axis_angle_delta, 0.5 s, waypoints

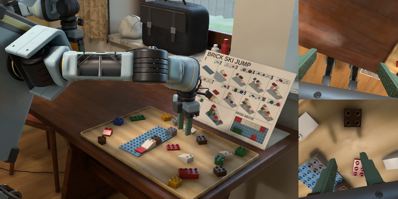R 476 -513 66, -1 0 -100, -45 -89 0, 42. L 431 31 245, 0 0 -100, 0 -100 0, 110. Base. Camera -591 -1144 711, 74 55 -39, 60 -80 2

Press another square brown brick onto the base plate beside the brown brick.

right position: 4.7 -4.9 -1.4; rotation: -0.03 -0.04 -1.00 13.7
left position: 0.0 0.0 0.0
base: 0.0 0.0 0.0
